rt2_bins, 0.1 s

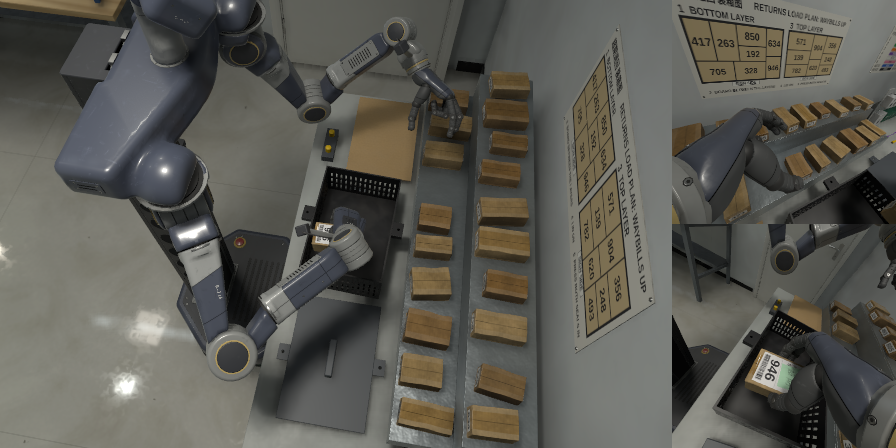R 345 -78 179, -22 4 -97, 3 100 3, 56, tips 14 11 124, 24 82 126, 6 82 125, -10 43 56, -22 42 51. L 536 172 323, 0 -71 -71, -98 13 -13, 78, tips 14 0 124, 24 -93 126, 6 -93 126, -10 -40 66, -22 -39 60. Base. Camera 448 -649 1312, -8 47 -88, 98 18 0

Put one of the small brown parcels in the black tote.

0 127 128 114 127 129 126 146 128 128 128 128 128 128 128 128 128 128 128 128 128 128 128 118 137 126 128 116 117 48 128 128 128 128 128 128 128 128 128 128 128 128 128 128 128 128 128 128
